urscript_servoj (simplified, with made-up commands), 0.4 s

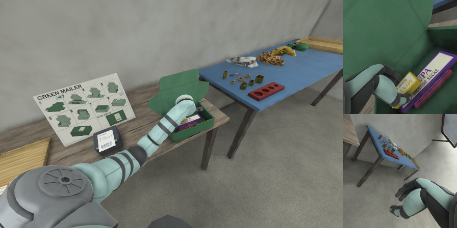R joints 16 79 -8 132 69 -82 80, 453 -334 954, 14 -1 -99, 99 -6 14, 22, tips 13 22 104, 18 57 105, 4 57 105. L joints 41 21 -9 89 37 -129 109, 577 294 845, 0 0 -100, -59 -80 0, 27, tips 13 -17 104, 18 -57 105, 4 -57 105. Torso joints 228. Base. Head 31 36. Camera 142 44 1358, 60 42 -68, 51 -86 -7
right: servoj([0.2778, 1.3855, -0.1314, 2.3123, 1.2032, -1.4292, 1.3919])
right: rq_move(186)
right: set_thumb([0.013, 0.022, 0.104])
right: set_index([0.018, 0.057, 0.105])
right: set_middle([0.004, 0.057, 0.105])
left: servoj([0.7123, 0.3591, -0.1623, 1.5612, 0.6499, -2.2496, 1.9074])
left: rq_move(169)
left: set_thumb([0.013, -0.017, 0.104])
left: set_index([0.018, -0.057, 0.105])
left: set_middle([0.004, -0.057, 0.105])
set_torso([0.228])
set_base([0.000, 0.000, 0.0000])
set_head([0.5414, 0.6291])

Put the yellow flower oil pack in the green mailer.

right: servoj([0.2778, 1.3845, -0.1325, 2.3113, 1.2020, -1.4288, 1.3911])
right: set_index([0.018, 0.056, 0.105])
left: servoj([0.7007, 0.3744, -0.1939, 1.5381, 0.6382, -2.1951, 1.9122])
left: rq_move(216)
left: set_thumb([0.015, -0.028, 0.102])
left: set_index([0.018, -0.049, 0.103])
left: set_middle([0.004, -0.052, 0.103])
